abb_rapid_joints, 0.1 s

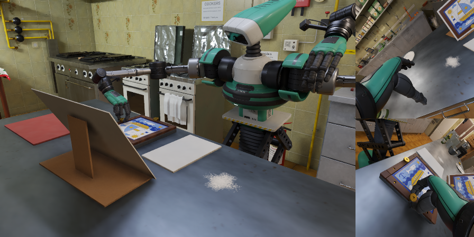R joints 87 65 -74 62 121 -102 -101, 490 -415 49, -1 2 -100, -22 97 2, 22, tips 15 28 125, 23 65 125, 7 65 126, -10 40 66, -21 39 59. L joints 101 99 -46 126 96 -87 29, 379 366 307, 16 0 -99, -99 0 -16, 96, tips 15 12 123, 21 -106 124, 4 -106 125, -13 -107 122, -28 -104 102. Torso joints 220. Base. Camera 1163 598 468, -68 -65 -34, -69 72 -1
T_ROB_R: MoveAbsJ [86.6,64.5,-73.6,62.5,120.5,-101.7,-100.9], vmax, fine, tool0;
T_ROB_R: g_MoveTo 22.1;
T_ROB_R: Set_thumb [14.9,27.9,124.6];
T_ROB_R: Set_index [23.4,64.7,125.3];
T_ROB_R: Set_middle [6.8,65.2,126.2];
T_ROB_R: Set_ring [-9.8,40.3,65.6];
T_ROB_R: Set_little [-21.5,38.8,59.4];
T_ROB_L: MoveAbsJ [101.2,99.3,-45.7,125.8,95.6,-87.3,29.0], vmax, fine, tool0;
T_ROB_L: g_MoveTo 96.0;
T_ROB_L: Set_thumb [15.0,12.0,123.1];
T_ROB_L: Set_index [21.1,-105.7,124.2];
T_ROB_L: Set_middle [4.0,-106.2,125.3];
T_ROB_L: Set_ring [-12.5,-106.9,121.5];
T_ROB_L: Set_little [-28.1,-104.4,102.2];
Set_torso [220.0];
Set_base [0.0,0.0,0.0];

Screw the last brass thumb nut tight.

T_ROB_R: MoveAbsJ [82.4,74.4,-71.4,74.7,123.1,-85.7,-81.7], vmax, fine, tool0;
T_ROB_R: g_MoveTo 2.9;
T_ROB_R: Set_thumb [17.9,53.9,115.6];
T_ROB_R: Set_index [22.4,52.7,121.3];
T_ROB_R: Set_middle [5.8,52.2,120.2];
T_ROB_R: Set_ring [-9.8,40.3,62.7];
T_ROB_R: Set_little [-20.5,38.8,56.4];
T_ROB_L: MoveAbsJ [101.3,99.3,-45.6,125.8,95.7,-87.3,29.1], vmax, fine, tool0;
Set_base [0.1,-0.1,0.0];
